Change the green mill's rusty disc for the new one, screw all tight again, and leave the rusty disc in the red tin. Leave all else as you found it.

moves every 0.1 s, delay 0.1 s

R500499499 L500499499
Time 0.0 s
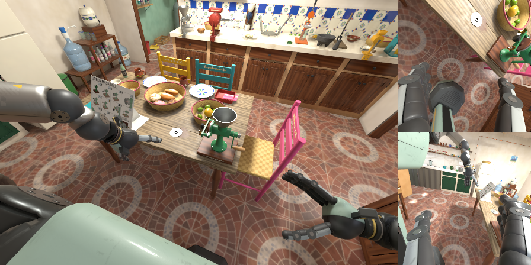C548 R560607284405507531529475592126t500425645i523574647m500574647r477574647e623600183 L442624343520590538592469523126t500576645i523426647m500426647r477426647e371519284

B501503497
B504512489
B507524479
B511536469
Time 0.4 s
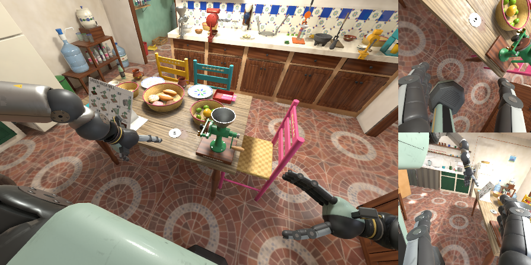C547 R559607284405506531529474592126t500425645i523574647m500574647r477574647e623600184 L442623343520590539593470523126t500576645i523426647m500426647r477426647e370519283

B515546461
B518554454
B520558449
B521560447
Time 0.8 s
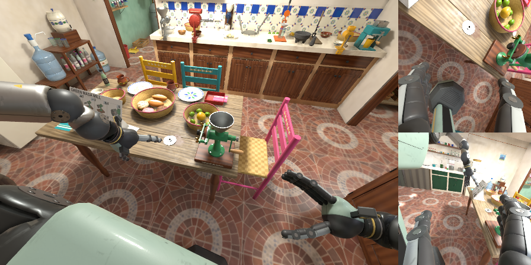C547 R560607284405507531529475592126t500425645i523574647m500574647r477574647e627601184 L442624343520590538592469523126t500576645i523426647m500426647r477426647e373519280

B521561446
B520558449
B518552454
B515546460
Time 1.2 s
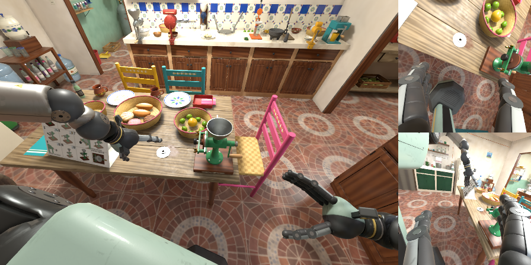C548 R560607284405507531529475592126t500425645i523574647m500574647r477574647e627600183 L442624343521590538592469523126t500576645i523426647m500426647r477426647e373519280

B511536469
B507525478
B504512489
R503500496
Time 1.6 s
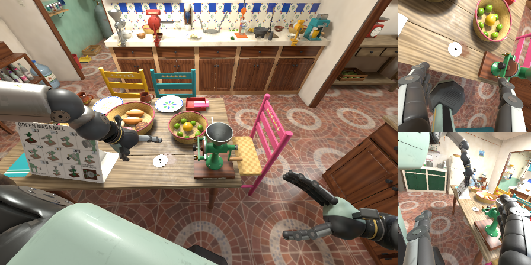C548 R560607283405507531529475592126t500425645i523574647m500574647r477574647e625600181 L443624342521590538592469523126t500576645i523426647m500426647r477426647e373519282

hold
hold
hold
hold
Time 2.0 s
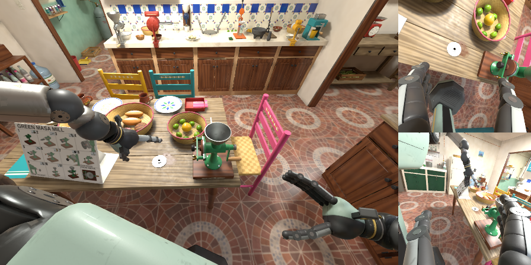C547 R559607284405507531529475592126t500425645i523574647m500574647r477574647e622600183 L442624343520590538592469523126t500576645i523426647m500426647r477426647e371519284

hold
hold
L500499498
hold
